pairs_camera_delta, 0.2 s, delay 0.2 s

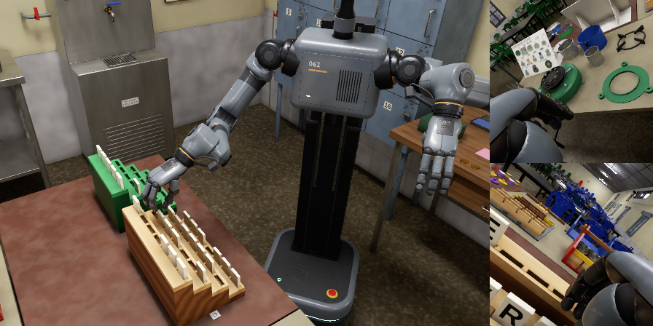R -239 118 1199, -23 88 41, -80 7 -60, 17, tips 17 30 123, 25 63 124, 6 64 124, -13 41 66. L 422 24 1002, -1 83 56, 32 -53 79, 96, tips 17 13 122, 29 -106 123, 6 -107 125, -18 -107 121. Camera 954, 1 -83 -56

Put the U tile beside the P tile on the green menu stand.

R: position x=+3 y=+6 z=-2 rotation rx=-0.1 ry=+0.0 rz=-0.1 grip=+1 thumb thumb_x=+0 thumb_y=+0 thumb_z=+0 index index_x=+0 index_y=+1 index_z=+0 middle middle_x=+0 middle_y=+0 middle_z=+0 ring ring_x=+0 ring_y=+0 ring_z=-1 | L: position x=-1 y=+0 z=+1
